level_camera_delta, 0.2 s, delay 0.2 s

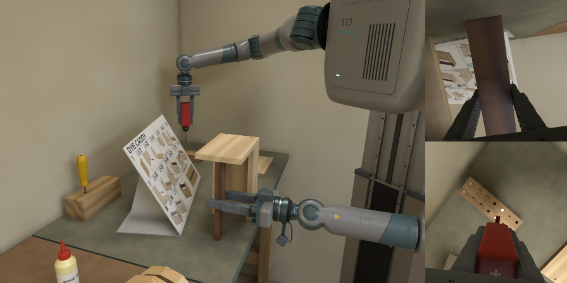R -122 346 1426, 0 100 0, 99 0 16, 42. L 9 418 806, -94 0 35, -35 0 -94, 50. Base. Camera 538, 0 30 95, 100 0 0

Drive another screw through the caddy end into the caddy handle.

R500518500499500501490 L501500501500500501490 B500500500
